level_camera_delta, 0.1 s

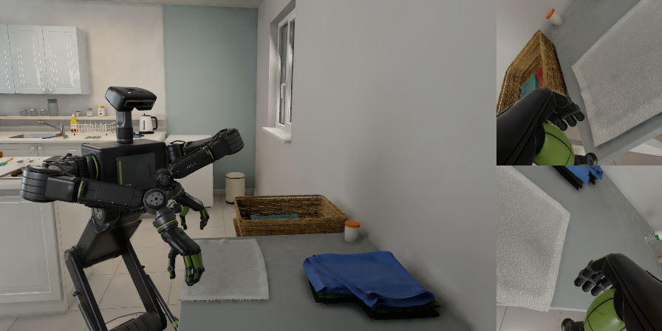R -173 493 874, -11 98 -17, 95 6 -29, 48, tips 15 15 124, 21 78 125, 4 78 125, -12 79 121, -28 80 109. L -205 497 1260, -2 99 12, -99 0 -16, 47, tips 15 -16 125, 21 -78 125, 4 -78 126, -13 -78 121, -28 -80 109. Base. Camera 1369, 0 20 98, 100 -1 0

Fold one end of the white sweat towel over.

R499488500501501499501t500500500i500501500m500500500r500500500l500500500 L501490499501500500501t500500500i500500500m500499500r500500500l500501500 B500500500
